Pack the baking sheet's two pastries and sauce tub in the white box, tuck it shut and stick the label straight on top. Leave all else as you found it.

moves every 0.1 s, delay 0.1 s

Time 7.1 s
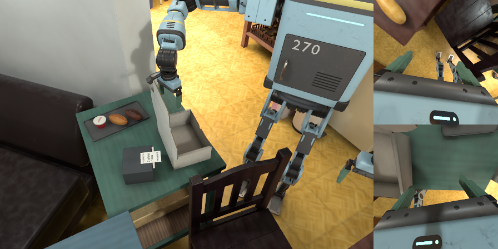C546 R480694473500600500433500575110e499607541 L630675350500600500413499550110e705628367

hold
R500499500 L500499500
Re498494498 L500498500
R500499499e497489496
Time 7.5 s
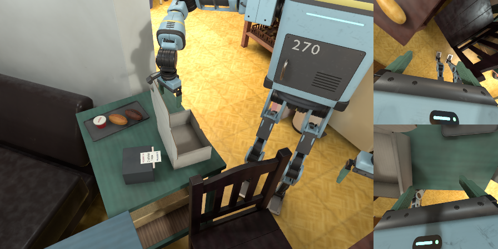C546 R480694474500600500433500575110e499607541 L629674350500600500413500550110e705628367

R500500499e495485494 L500500500e501508493
R499497499e495480492 Le501508492
Re496477490 L499497499e500511491
Re497476487 Le499515490
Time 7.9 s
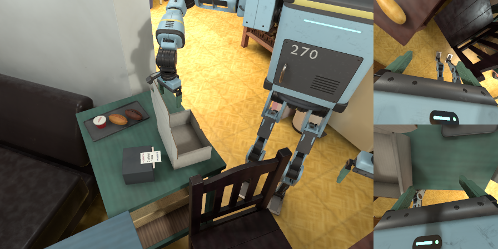C546 R480694473500600500433500575110e497601538 L629674350500600500413500550110e705631365

Re498476485 Le499516489
Re501478486 Le498517489
Re504483487 Le497518489
Re506487489 Le496518489
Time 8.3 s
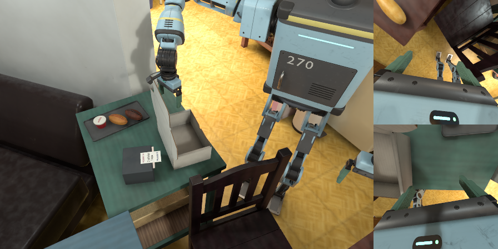C546 R480694473500600500433500575110e496592532 L629674350500600500413500550110e704638360

Re508492492 Le496518490
Re509495494 Le495517491
R500500501e509498495 L499500500e495516491
Re510501497 Le494516492
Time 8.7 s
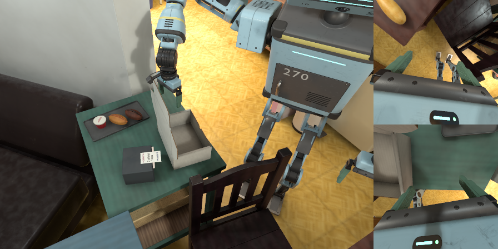C546 R480694473500600500433500575110e499588528 L630674350500600500413500550110e702646356

R500501500e510503498 Le494516493
Re508504499 Le496511493
Re507504500 Le498505495
Re505503500 L500501500e500502496
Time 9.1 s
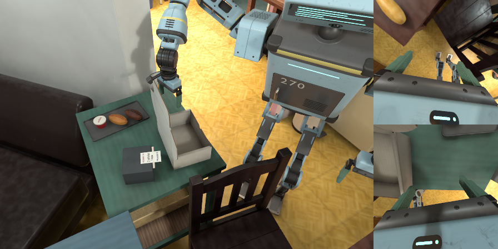C546 R480694473500600500433500575110e503589527 L629674350500600500413500550110e700652352

R500501500e504503499 Le500502497
R500502500e502503499 L500502500
L500501500
hold
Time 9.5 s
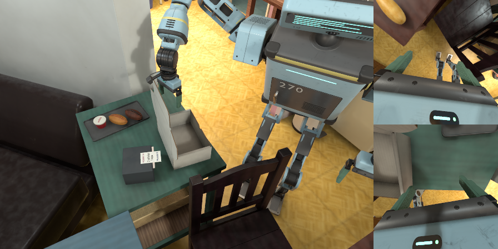C546 R480694473500600500433500575110e505590527 L630675350500600500413500550110e699653351

hold
hold
hold
R495499503500501500464
R488497506499503501500
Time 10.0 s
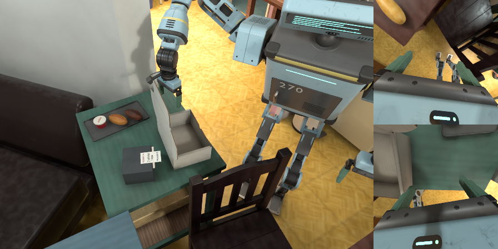C546 R480694473500600500433500575110e505590527 L629674350500600500413500550110e699653351

R477495510499506503500
R467494513498508505500
R457494513497511506500
R450494510497512506500
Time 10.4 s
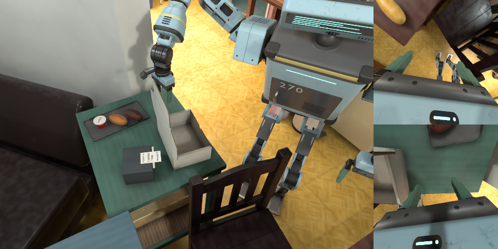C546 R471692477496600498440499580074e507590529 L629675350500600500413500550110e699653351

R447496504498512506500
R447497496498512506500
R448499489497512506500e481520487
R449500483497512506500e479522482
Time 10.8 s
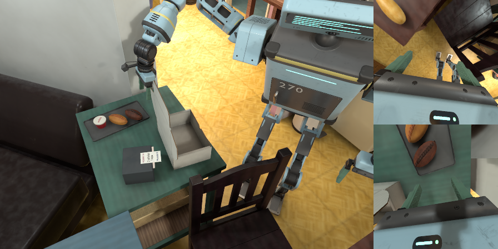C546 R448690479486599495455498589074e502596529 L629675350500600500413500550110e699653351

R451501478498511506500
R455502475498509506500
R461502475498508505500e482522475
R467502477498507504500e486513471
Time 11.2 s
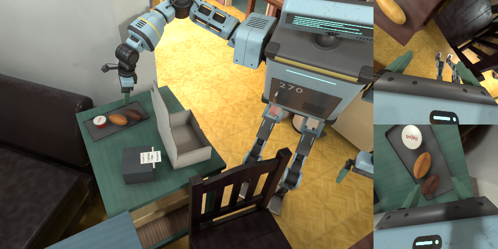C546 R427690470478597495470498595074e493607521 L629675350500600500413500550110e699653351

R470501477499506504500
R471501475499506504500
R472502473498505503500
R479502479499503502500
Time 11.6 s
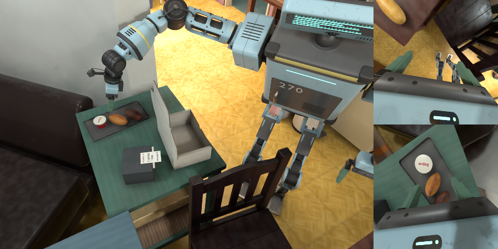C546 R413690460472596495480499598074e487612506 L629675350500600500413500550110e699653351

R487501487499502502500
R495500493
R499500498
hold
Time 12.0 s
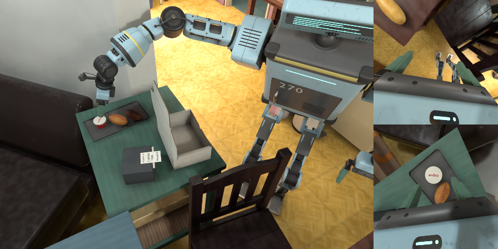C546 R407691454470595495484500599074e485614496 L629675350500600500413500550110e699653351

hold
R499504499500500500497
R497508498500500500496
R494515496
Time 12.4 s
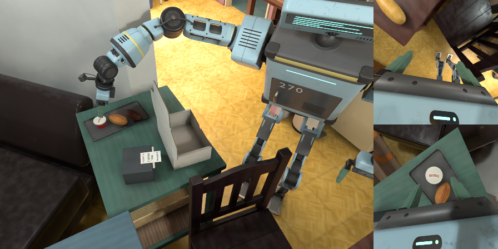C546 R407692453470595495484500599070e485615496 L630675350500600500413500550110e699653351

R492521496500500500497
R491526496
R491526496500500500497
R493522498
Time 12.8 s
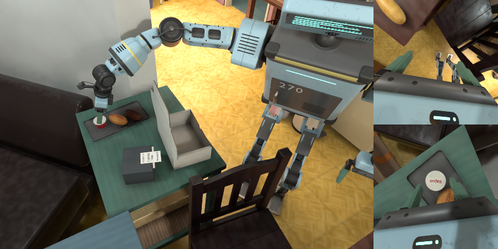C546 R403702451470595495484500599064e484621490 L629675350500600500413500550110e699653351

R495517499500500500497
R496511499
R498506499500500501497
R499502500
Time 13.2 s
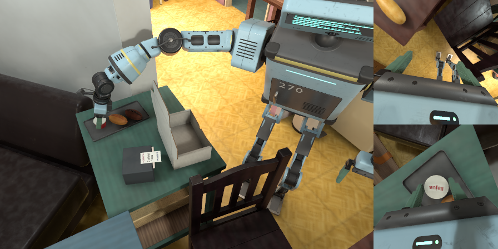C546 R401708451470595495484500599058e483629485 L629675350500600500413500550110e699653351

R500500501500500500497
R500500501
R500500500500500500497
hold
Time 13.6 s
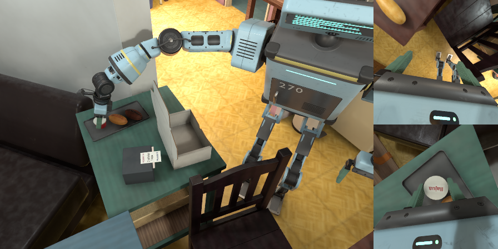C546 R401709451470595495484500599054e483629485 L629675350500600500413500550110e699653351

R500500500
R500500500500500500497
hold
hold
R500497500
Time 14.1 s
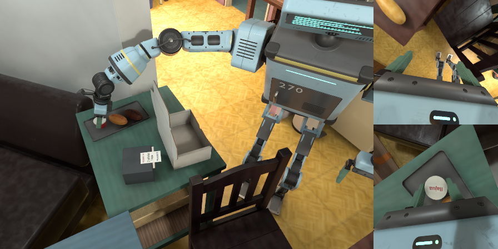C546 R401709451470595495484500599050e483629485 L629675350500600500413500550110e699653351

R501492500
R503483501
R504473501500499500500
R506463500500498500500
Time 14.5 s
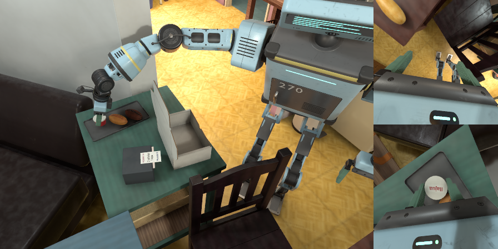C546 R402703451470595495484500599050e483626486 L629675350500600500413500550110e699653351

R509456501500497500500
R514453503500496500500e507468524
R520454504500496499500e510470529
R526458505500496499500e510477534
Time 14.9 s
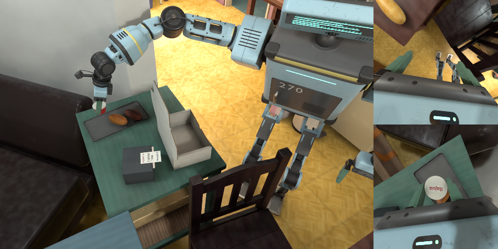C546 R407684452469595493479500598050e485614495 L629675350500600500413500550110e699653351

R530461506500496500500
R533465506500496500500
R536469506500496499500
R539473507501497499500e513496535
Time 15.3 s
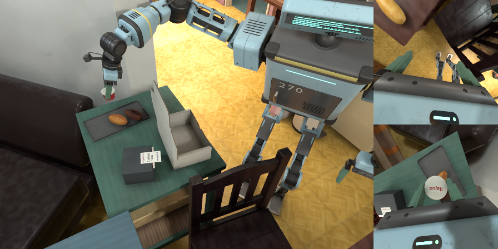C546 R420668455470595491473500596050e491605511 L629675350500600500413500550110e699653351

R541476507501497500500
R544478506500496500500
R547480505500496499500
R550484504500496499500e520485523
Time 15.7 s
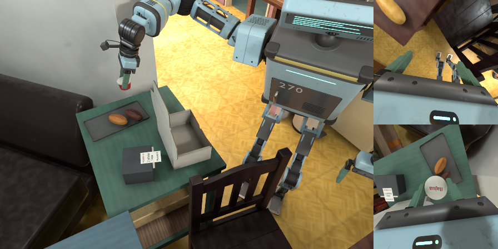C546 R439657458470595490467500595050e497604526 L629675350500600500413500550110e699653351

R551488503500496499500
R552492500501496499500
R553497497501496499500
R551504493500495499500
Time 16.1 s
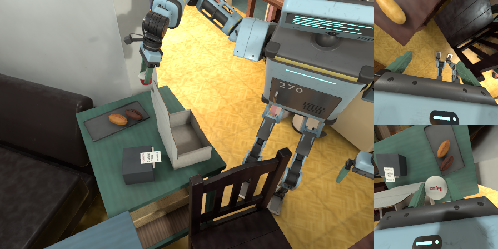C546 R461653458471595488462500592050e505598535 L630675350500600500413500550110e699653351

R549510487500495499500
R544516481500495499500
R537523476500496500500e490496482
R529528471500496500500e486494472
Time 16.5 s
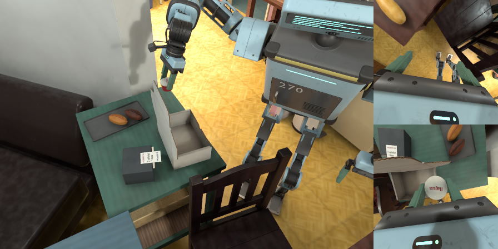C546 R481658452472595486455500589050e507595536 L630675350500600500413500550110e699653351

R520531467500496499500e480499465
R512533466500496499500e475508462
R504532466499497500500
R500533467499497500500
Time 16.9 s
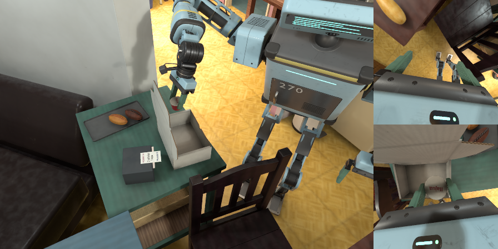C546 R489672438473595485450499587050e499595521 L629674350500600500413500550110e699653351

R497535469
R494538471500498500500
R493541478
R493542486499499500500
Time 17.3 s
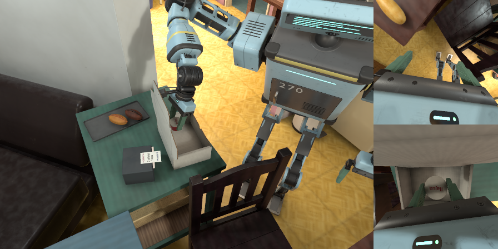C546 R488688425474595485447499585050e493596502 L630675350500600500413500550110e699653351

R494539493
R496535498
R497526500
R498518500
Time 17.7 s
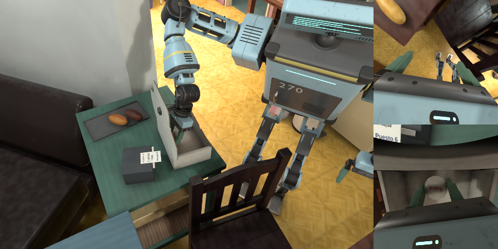C546 R486704423474595484447500585050e489602491 L629675350500600500413500550110e699653351

R499511500
R500506500
hold
R500500500500500500513
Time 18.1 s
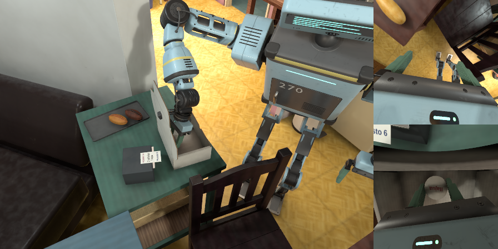C546 R486708422474595484447500585050e488605488 L629675350500600500413500550110e699653351

hold
hold
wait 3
R500499500
R501494501
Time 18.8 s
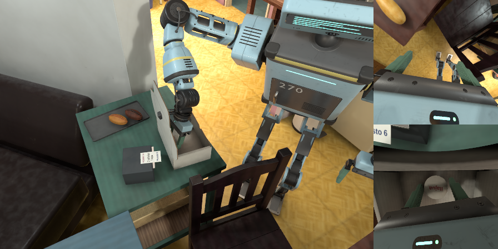C546 R486708422474595484447500585063e488605488 L629675350500600500413500550110e699653351

R502486502
R504475502
R505467504
R504464512500502499500
